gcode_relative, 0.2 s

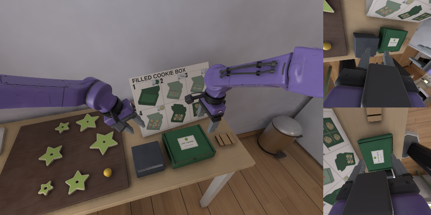R 546 -137 185, 1 1 -100, -93 -38 -1, 76. L 481 131 205, 18 -42 -89, 33 -83 45, 40. Base. Head 5 45. Camera 131 6 667, 70 6 -71, 9 -100 0

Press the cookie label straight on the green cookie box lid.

G4 P0
